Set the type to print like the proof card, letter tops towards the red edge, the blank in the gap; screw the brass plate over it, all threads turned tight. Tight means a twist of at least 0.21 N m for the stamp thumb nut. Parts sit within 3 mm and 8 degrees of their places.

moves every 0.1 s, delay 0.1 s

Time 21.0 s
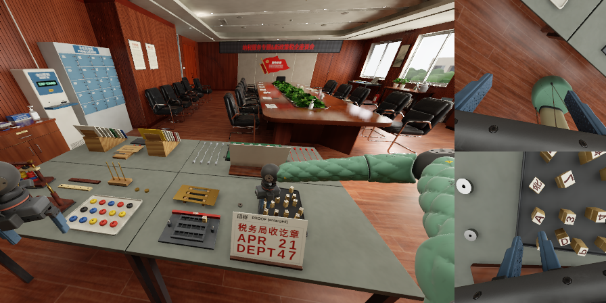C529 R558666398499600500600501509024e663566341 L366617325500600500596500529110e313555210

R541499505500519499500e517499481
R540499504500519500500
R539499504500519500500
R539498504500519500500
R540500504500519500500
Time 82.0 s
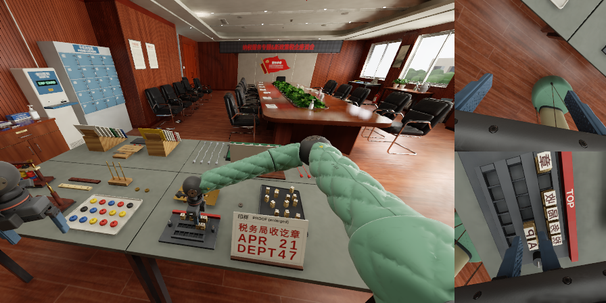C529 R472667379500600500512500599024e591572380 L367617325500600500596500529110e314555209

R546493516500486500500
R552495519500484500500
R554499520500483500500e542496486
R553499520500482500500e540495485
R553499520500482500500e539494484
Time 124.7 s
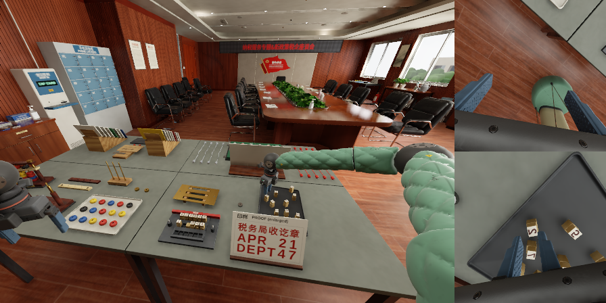C529 R565668428500600500572500570024e654565350 L366616325500600500596500529110e313555209

hold
R500498499
hold
R501500499
R500506499501501500500
R500513499501503500500
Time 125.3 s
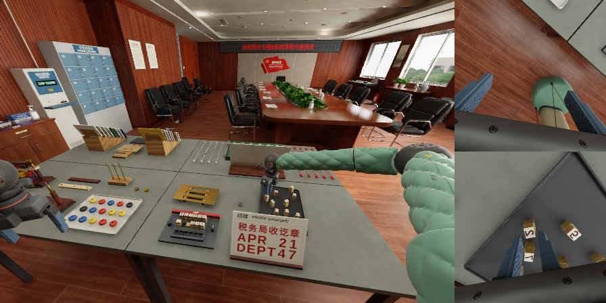C529 R567670428500600500573500569024e654566350 L366616325500600500596500529110e313555209

R500517499
R501516499
R501510499
R500505499500500500500
R500501499
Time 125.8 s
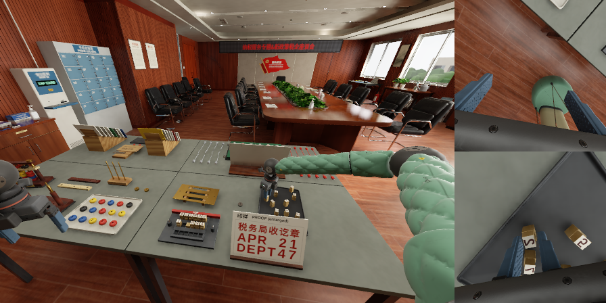C529 R567677428500600500574500567024e653569350 L366616325500600500596500529110e313555209

hold
R501499499500500500476
hold
hold
hold
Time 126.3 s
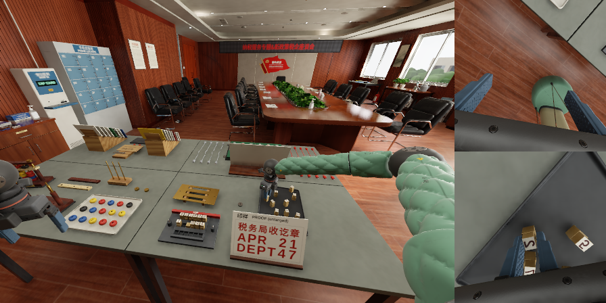C529 R567678428500600500574500567016e652569351 L366616325500600500596500529110e313555209

R500497499
R500491499
R500482499
R501471499
R498463498e501486500
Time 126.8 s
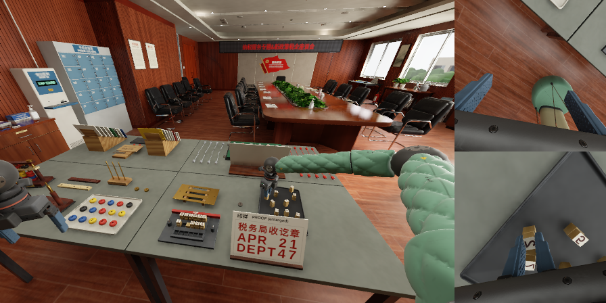C529 R566673428500600500574500567015e653568350 L366616325500600500596500529110e313555209

R485464493500498500500
R471471487500495500500
R458482482500492500500
R453490480500491500500
R450495479499491500500e470498524
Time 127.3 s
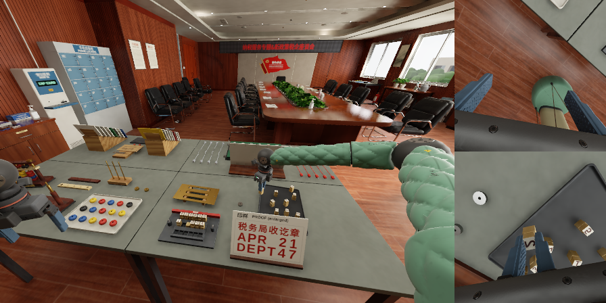C529 R553659423500600501569499573015e652562352 L366615325500600500596500529110e313555210

R449497478499491500500
R450498478500491500500
R450499477500491500500
R450499478500491501500e464501523
R449499478500491501500
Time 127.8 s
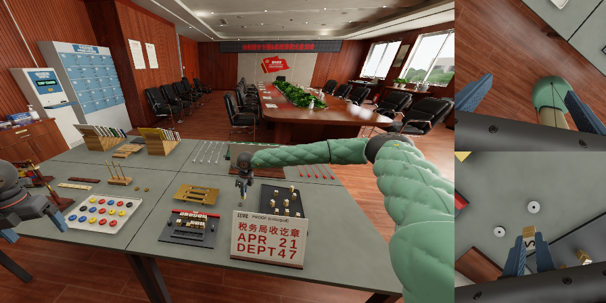C529 R526658411501600500556500583015e638562362 L366615325500600500596500529110e313555209

R450498478500491500500
R450499478500491500500
R450499479500491501500
R451499479500491501500e455503519
R451498478500491500500e453503518
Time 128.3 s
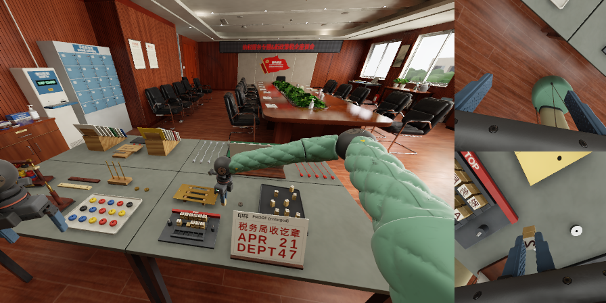C529 R500658400500600500541500591015e619563372 L366615325500600500596500529110e314555209

R451498478500491500500e450503517
R451500478500491501500
R449500478500491501500
R450499479500491500500
R451502478500491500500
